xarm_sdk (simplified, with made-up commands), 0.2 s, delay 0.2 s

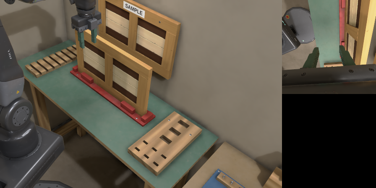R 430 -95 352, 1 0 -100, 95 -32 1, 50. Base. Camera -413 -644 973, 70 25 -66, 40 -91 8
arm.set_servo_cartesian([429.6, -94.6, 352.1, 179.6, 0.0, 71.1])
arm.set_gripper_position(385)
base.move(0.0, 0.0, 0.0)

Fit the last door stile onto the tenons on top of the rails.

arm.set_servo_cartesian([420.6, -91.3, 352.8, 179.9, 0.0, 71.0])
base.move(-0.2, -0.1, 0.0)
